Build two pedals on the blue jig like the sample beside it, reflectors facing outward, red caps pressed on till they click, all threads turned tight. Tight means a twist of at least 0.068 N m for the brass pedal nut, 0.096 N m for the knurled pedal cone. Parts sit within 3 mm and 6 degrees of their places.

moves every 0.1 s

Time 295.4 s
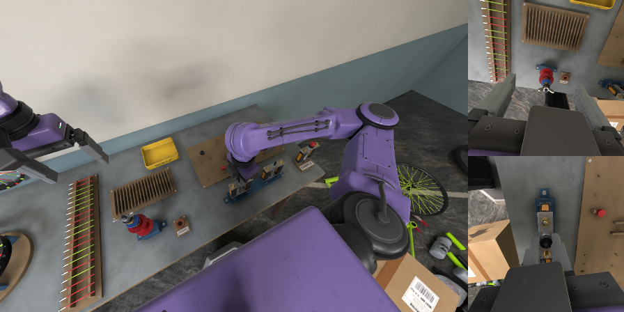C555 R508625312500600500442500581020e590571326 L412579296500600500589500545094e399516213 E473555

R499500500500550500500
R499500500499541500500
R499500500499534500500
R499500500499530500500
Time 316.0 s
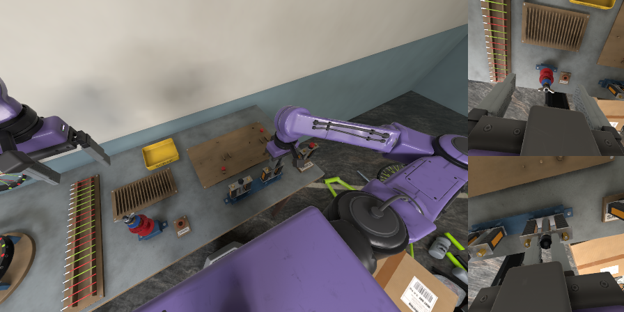C555 R541627329500600501594500534019e619571297 L412580296500600500589500545094e398516214 E473555

R500500501500578500500
R500500501500578500500
R500500501500578500500
R500500501500578500500
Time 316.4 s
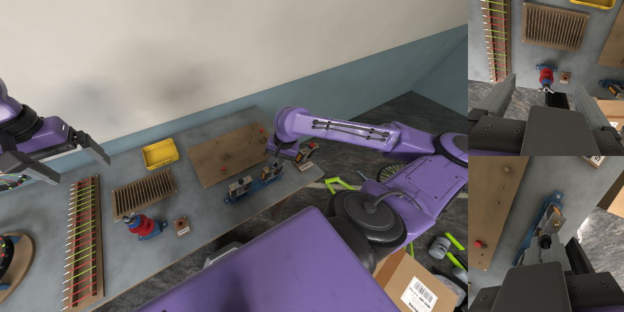C555 R541627329500600500587500451019e618570297 L412580296500600500589500545094e398516214 E473555

R500500501500563500500
R500500501500540500500
hold
hold
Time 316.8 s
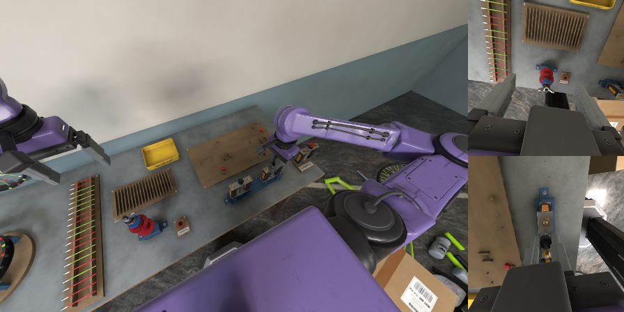C555 R541627329500600500558500419019e618570297 L412580296500600500589500545094e398516214 E473555

hold
hold
R500500500500500500510
R500500500500500500506
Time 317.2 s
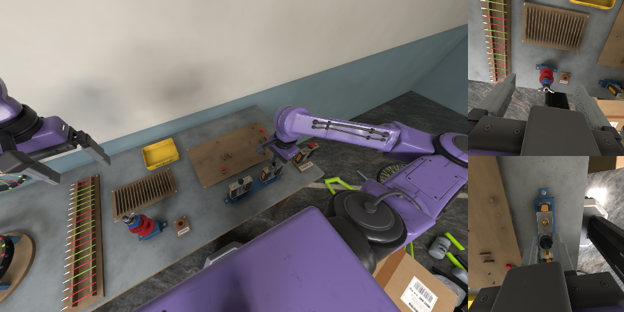C555 R541627330500600500557500418029e618570297 L412580296500600500589500545094e398516214 E473555

hold
R500500500500485500500
R500499500500462500500
R500499500500441500500
